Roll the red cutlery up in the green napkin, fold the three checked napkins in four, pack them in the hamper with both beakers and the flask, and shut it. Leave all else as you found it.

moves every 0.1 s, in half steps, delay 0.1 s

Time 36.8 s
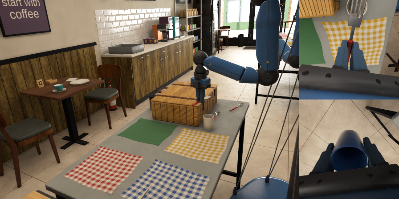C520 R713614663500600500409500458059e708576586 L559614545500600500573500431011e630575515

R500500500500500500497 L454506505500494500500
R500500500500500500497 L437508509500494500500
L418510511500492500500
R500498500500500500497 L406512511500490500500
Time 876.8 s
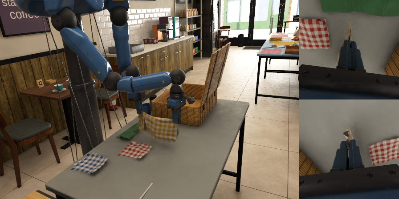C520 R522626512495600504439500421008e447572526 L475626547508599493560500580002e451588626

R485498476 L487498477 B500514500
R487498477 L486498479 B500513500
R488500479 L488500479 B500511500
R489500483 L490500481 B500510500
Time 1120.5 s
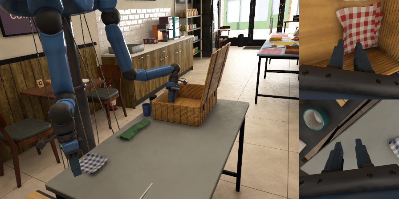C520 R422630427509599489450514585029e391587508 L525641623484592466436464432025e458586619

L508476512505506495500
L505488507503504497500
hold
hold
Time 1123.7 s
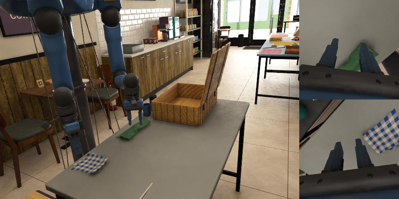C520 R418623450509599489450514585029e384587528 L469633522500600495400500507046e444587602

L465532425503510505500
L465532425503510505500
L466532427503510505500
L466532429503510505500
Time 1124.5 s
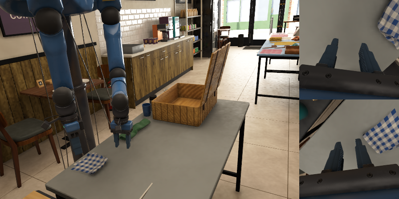C520 R418623450509599489450514585029e384587528 L455646492493600502403493521046e447577571

L494504489
hold
hold
hold
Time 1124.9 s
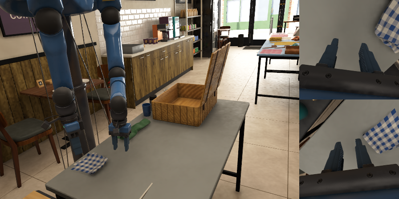C520 R418623450509599489450514585029e384587528 L454647490494600501403493522046e446575567

hold
hold
B500500495
B500500482
B500500465
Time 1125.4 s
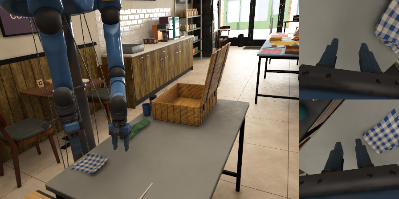C520 R417623450509599489450514586029e384587528 L453647490493600501403493523046e446575567

B500500450
B500500441
L498500500 B500500440
B500500446
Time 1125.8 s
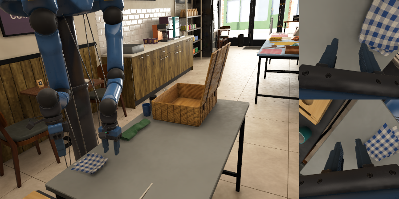C520 R399623449508599488463514592029e377587530 L441647483494600502407493536046e445575560

B500500457
B500500474
hold
hold
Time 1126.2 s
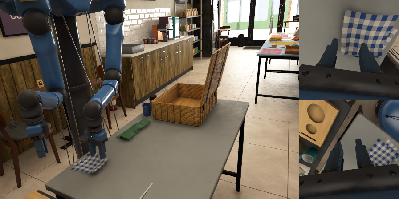C520 R382623449506599487475514596029e371587533 L428647478494600503413494548046e442575554

B500500500
hold
hold
hold
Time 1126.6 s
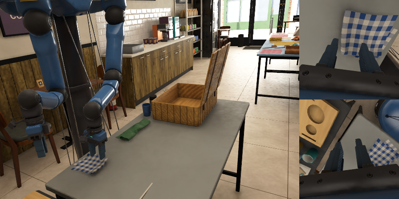C520 R382623449506599487476514596029e371587533 L428647478494600503413493548046e442575554

hold
L502512500
L504524501498500498500
L504530501499498496500
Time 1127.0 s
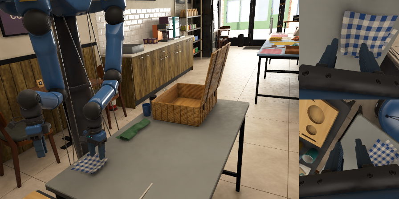C520 R382623449506599487476514596029e371587533 L428648478494600503413493548046e442575554

L502534500499498496500
L502536500
L502534500498498498500
L502528500
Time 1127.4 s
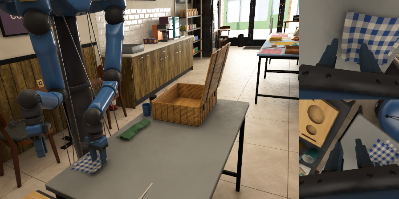C520 R382623449506599487476514596029e371587533 L429656478497600502412496548046e442574552

L502520500498500500500
L502514500
L500510500
hold
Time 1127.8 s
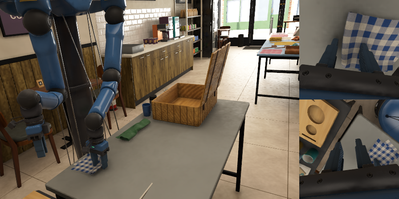C520 R382623449506599487476514596029e371587533 L429661478497600501412497547046e441573551

L500502500500500500497
L498502502
L497502503500500500492
L495502503
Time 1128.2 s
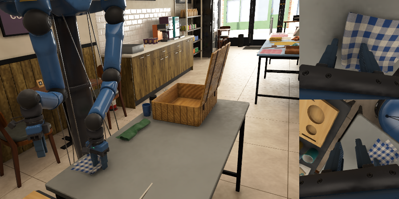C520 R382623449506599487476514596029e371587533 L429661478497600501412497547046e441573550

L495502505500500498487
L495502505
L495502505500500500495
L495502503
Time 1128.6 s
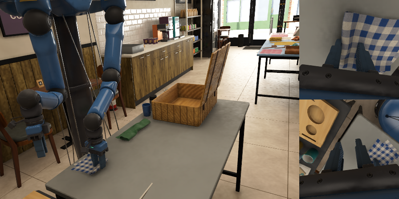C520 R382623449506599487476514596029e371587533 L428661478498600501412497547028e441573551

L495502503500500500495
L495502505
L495502505
hold
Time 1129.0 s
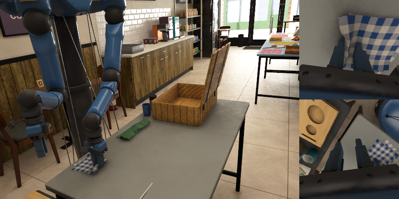C520 R382623449506599487476514596029e371587533 L427661479498600501412497547023e440574552

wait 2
L498502502500500500495
L495502503500500500490
L495502505
L495502505500500500491
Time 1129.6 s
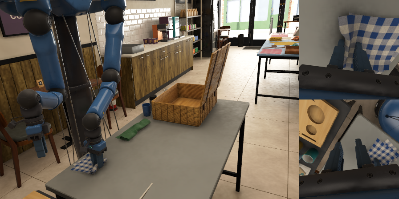C520 R382623449506599487476514596029e371587533 L426661479498600501412497547018e440574552

L495502505500500500493
L493504505500500500495
L495504505
hold
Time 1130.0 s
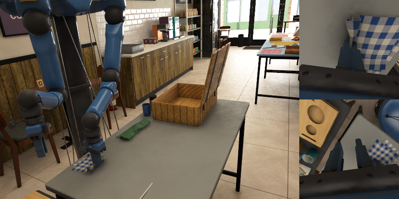C520 R382623449506599487476514596029e371587533 L425661480498600501412497547003e440574553

hold
L499504504502500500490
hold
hold
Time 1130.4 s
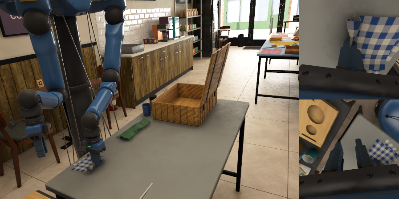C520 R382623449506599487476514596029e371587533 L424661480498600501412497547003e440574553

L500492502500500498500
L502480502498502498500
L502472500
L504468501498502498500
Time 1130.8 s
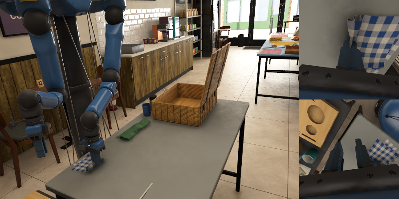C520 R382623449506599487476514596029e371587533 L424659480498600501412498548003e440575554

L506466501
L506464501500502498500
L506460499
L508458500500504500500
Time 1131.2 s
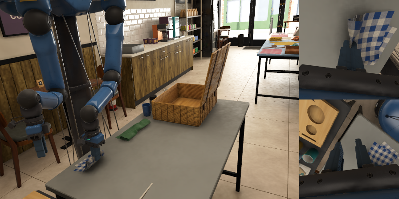C520 R382623449506599487476514596029e371587533 L425652480500600500413500549003e440577557

L512458501500504500500
L514458503500504498500
L517456506500508498500
L523456509498512498500
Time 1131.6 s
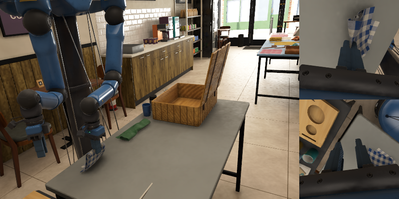C520 R382623449506599487476514596029e371587533 L428641481501600500414501552003e442578560

L532458515499514496500
L537462518499516496500
L541464521499518496500
L546466526499520494500
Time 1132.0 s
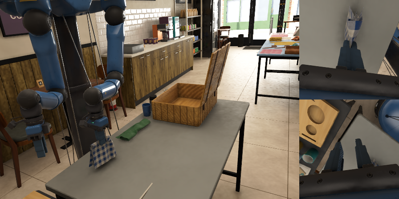C520 R382623449506599487476514596029e371587533 L435632484503600498421503561003e444581565

L549472531499522494500
L554478534499524494500
L556482536501526494500
L558486537501528494500
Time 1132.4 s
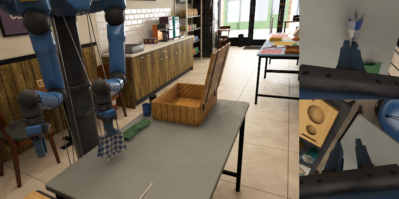C520 R382623449506599487476514596029e371587533 L445627490506600496431507572003e447583570

L560488537499528494500
L559486539499526494500
L555486538501524494500
L550488533501524494500
